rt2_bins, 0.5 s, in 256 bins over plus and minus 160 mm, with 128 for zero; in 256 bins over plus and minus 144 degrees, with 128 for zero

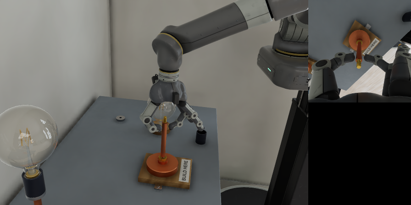R 522 267 173, 0 0 -100, -91 -40 0, 24, tips 0 -25 158, 30 112 167, 0 22 159, -30 113 166. Base. Camera 543 1069 656, 2 -90 -44, -100 -4 4

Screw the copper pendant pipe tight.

0 128 127 128 128 128 128 215 128 128 128 128 128 128 128 128 128 128 133 124 128 128 128
